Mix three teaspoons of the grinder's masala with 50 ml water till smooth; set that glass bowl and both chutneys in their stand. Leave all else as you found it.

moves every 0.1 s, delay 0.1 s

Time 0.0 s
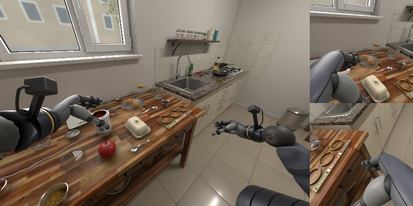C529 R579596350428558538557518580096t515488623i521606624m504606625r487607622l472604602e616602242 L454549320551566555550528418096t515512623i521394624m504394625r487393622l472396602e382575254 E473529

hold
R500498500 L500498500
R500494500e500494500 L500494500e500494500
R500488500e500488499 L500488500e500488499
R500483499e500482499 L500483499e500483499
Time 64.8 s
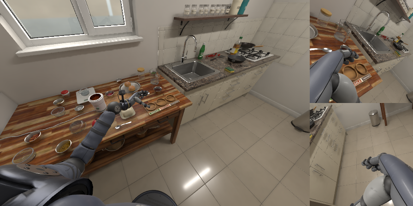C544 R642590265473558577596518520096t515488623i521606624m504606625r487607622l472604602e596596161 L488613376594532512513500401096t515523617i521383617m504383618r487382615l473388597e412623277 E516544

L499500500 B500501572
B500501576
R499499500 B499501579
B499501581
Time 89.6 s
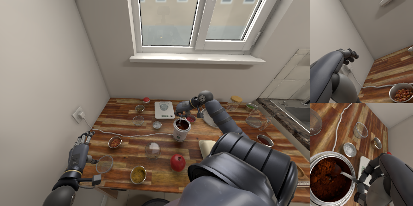C541 R542632365509598515404504528000t518535607i519553608m507545563r490543556l478542551e596610289 L423626310498576565524564427096t515523617i521383617m504383618r487382615l473388597e427632185 E463541

R502501507485500505500
R501501507485500504500
R501500507484500504500
R502499507485500504500
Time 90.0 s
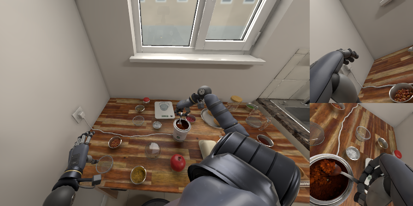C541 R543632368501599489404504527000t518535607i519553608m507545563r490543556l478542551e595606299 L423626310498576565524564427096t515523617i521383617m504383618r487382615l473388597e427632185 E463541

R502497506488500504500
R502497505491500503500
R501498503495500502500
hold
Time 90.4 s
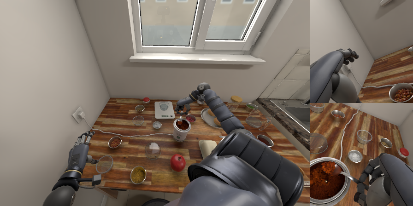C541 R544631370496596473404504526000t518535607i519553608m507545563r490543556l478542551e593603306 L423626310498576565524564427096t515523617i521383617m504383618r487382615l473388597e427632185 E463541

hold
hold
hold
hold
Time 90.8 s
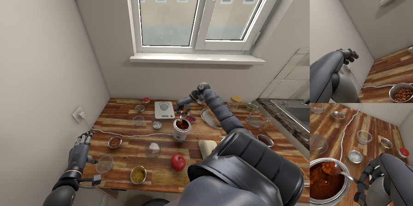C541 R544631370496596472404503526000t518535607i519553608m507545563r490543556l478542551e592602307 L423626310498576565524564427096t515523617i521383617m504383618r487382615l473388597e427632185 E463541

hold
hold
hold
hold
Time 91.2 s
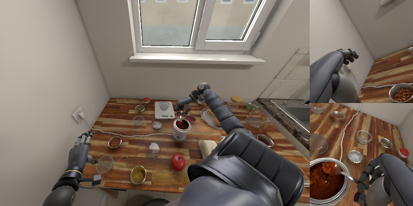C541 R544631370496596473404503526000t518535607i519553608m507545563r490543556l478542551e592602307 L423626310498576565524564427096t515523617i521383617m504383618r487382615l473388597e427632185 E463541

hold
hold
hold
hold
